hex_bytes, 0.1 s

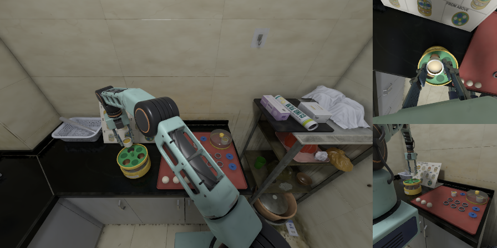R -333 564 511, 0 100 0, 87 0 50, 46. Base. Camera 763, 0 66 75, 100 0 0

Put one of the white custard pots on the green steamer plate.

8027FE844800800800BAD800800800
